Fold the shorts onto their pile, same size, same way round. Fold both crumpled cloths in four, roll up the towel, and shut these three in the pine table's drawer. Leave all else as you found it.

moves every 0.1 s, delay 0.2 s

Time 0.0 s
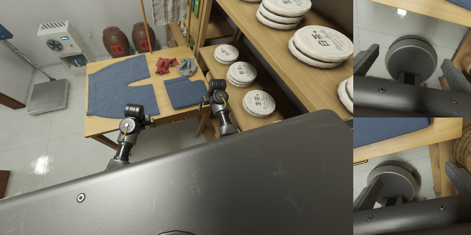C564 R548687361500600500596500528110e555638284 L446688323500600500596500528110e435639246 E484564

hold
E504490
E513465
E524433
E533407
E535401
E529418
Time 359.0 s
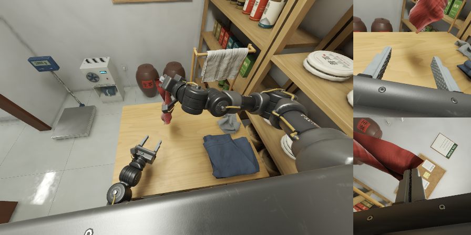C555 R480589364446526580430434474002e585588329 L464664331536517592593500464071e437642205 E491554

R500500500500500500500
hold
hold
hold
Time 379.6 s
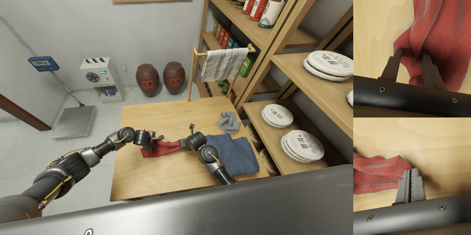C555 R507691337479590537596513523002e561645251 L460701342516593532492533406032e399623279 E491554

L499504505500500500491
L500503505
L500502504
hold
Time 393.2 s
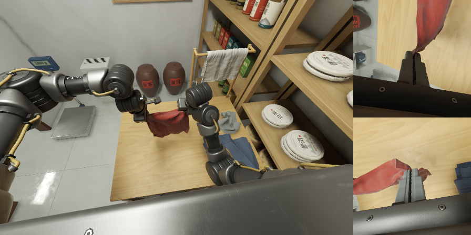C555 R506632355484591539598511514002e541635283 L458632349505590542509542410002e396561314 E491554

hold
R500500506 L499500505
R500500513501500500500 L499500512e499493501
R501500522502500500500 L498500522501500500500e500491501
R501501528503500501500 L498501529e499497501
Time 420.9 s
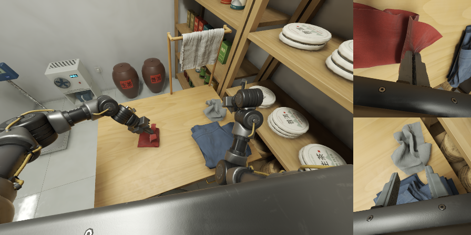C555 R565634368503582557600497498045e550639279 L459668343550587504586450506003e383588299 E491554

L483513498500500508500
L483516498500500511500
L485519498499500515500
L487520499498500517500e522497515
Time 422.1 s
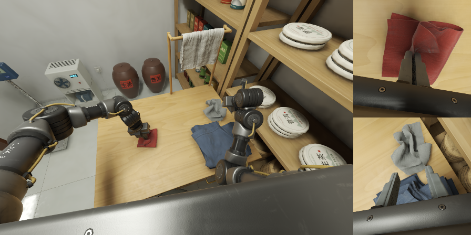C555 R565634368503582557600497498045e550639279 L447682341514599501599486507003e395587306 E491554

L501500500499500501510
L502501500499500503518
L502500500499500504500
L502500500500500506540
L501500500500500507500
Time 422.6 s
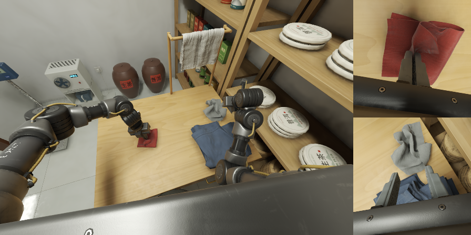C555 R565634368503582557600497498045e550639279 L447682342513599501599487508003e396587307 E491554

L500501500499500508524
L498504499499500507500
L496506499500500505500
L493506499
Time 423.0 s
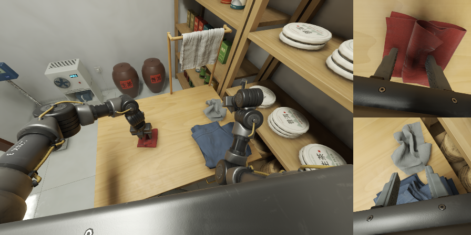C555 R565634368503582557600497498045e550639279 L448682341504600500600496508056e401587309 E491554

L489503499500500501500
L484501498
L481500497
L479500498
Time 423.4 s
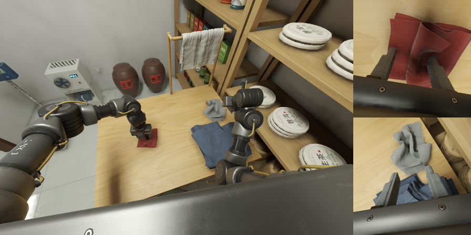C555 R565634368503582557600497498045e550639279 L445684341500600500600500508056e402587309 E491554

L478500499
L478500499
L478500498
L480500498e486495496
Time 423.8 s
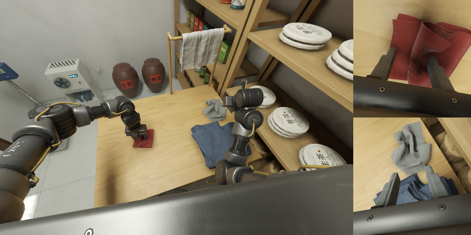C555 R565634368503582557600497498045e550639279 L438684340500600500600500508056e396587307 E491554

L482500499
L485498500
L489496499
L491490499
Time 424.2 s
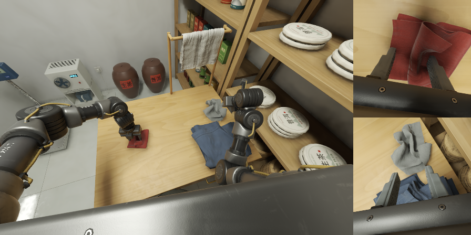C555 R565634368503582557600497498045e550639279 L430684340500600499600500508056e391585305 E491554

L492486499
L493483500
L495484500
L497487500
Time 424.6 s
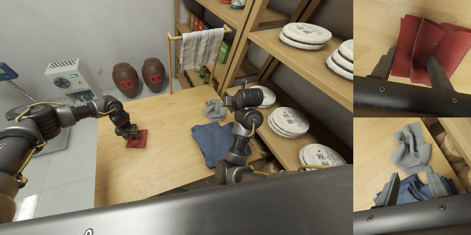C555 R565634368503582557600497498045e550639279 L426681340500600500600500508056e387583304 E491554

L499491500
hold
hold
hold
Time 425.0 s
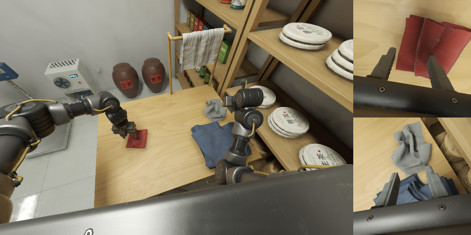C555 R565634368503582557600497498045e550639279 L425676340500600500600500508056e385580304 E491554

L503500500500500500496
L506500500500500501486
L512500500
L516500500500500502471
L520500500
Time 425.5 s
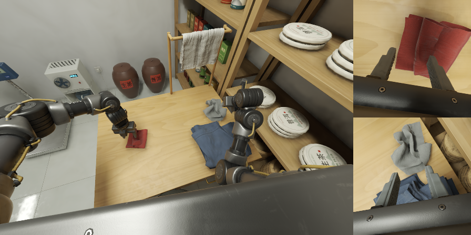C555 R565634368503582557600497498045e550639279 L426676340499600499600501508055e385580304 E491554

L523500500500500502488
L526501499500500502500
L527503499500500502494
L524507499e522504507
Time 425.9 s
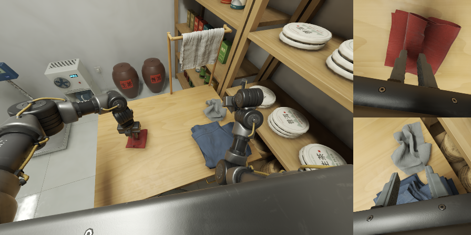C555 R565634368503582557600497498045e550639279 L433676340497600499600503508016e391581307 E491554

L519511499
L511515500
L505516500
L501514500
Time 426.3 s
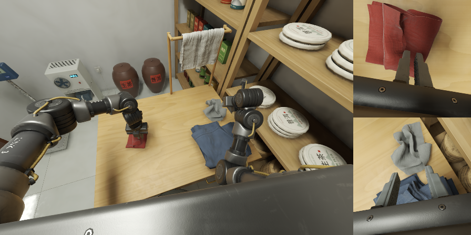C555 R565634368503582557600497498045e550639279 L442678339495600499600505508009e399583310 E491554

L500511499
hold
hold
L500500501
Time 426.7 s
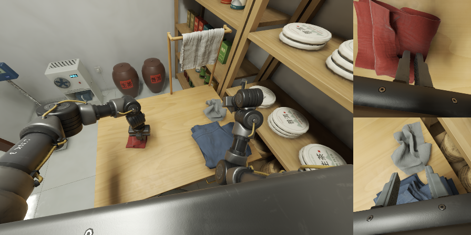C555 R565634368503582557600497498045e550639279 L443684339495600499600505508009e402587309 E491554

hold
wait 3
L500501500
L499502500
L499503499
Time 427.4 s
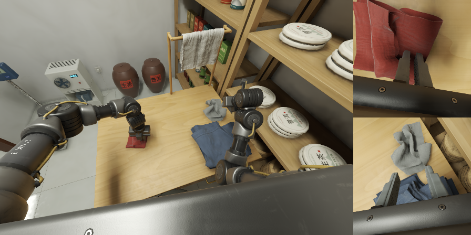C555 R565634368503582557600497498045e550639279 L443684340495600499600505508009e402587309 E491554

hold
L500502500
L500502500
hold
